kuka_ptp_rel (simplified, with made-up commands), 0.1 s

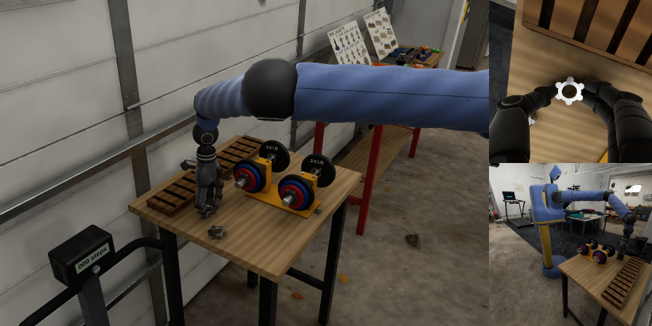R joints 94 35 114 77 65 9 -59, 412 -978 22, 0 0 -100, -82 -57 0, 44, tips 0 -34 177, 15 33 178, -15 33 178. Torso joints 743. Base. Camera 985 -23 831, -52 -69 -50, -80 60 1

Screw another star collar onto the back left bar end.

GRIP(26.4)
SET_thumb({thumb_x 0.0, thumb_y 3.2, thumb_z -1.6})
SET_index({index_x 0.0, index_y -3.2, index_z -1.1})
SET_middle({middle_x 0.0, middle_y -2.7, middle_z -0.5})
